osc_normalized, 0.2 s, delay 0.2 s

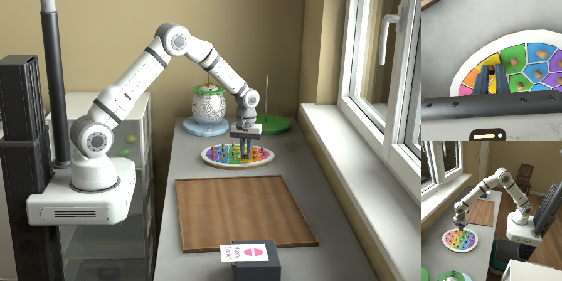R 570 271 43, 0 -1 -100, -97 23 0, 11. Camera 407 -1610 809, 2 94 -35, 100 -2 0

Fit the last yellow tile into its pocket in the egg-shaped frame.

[0.000, 0.000, -0.013, 0.000, 0.000, 0.000, 1.00]
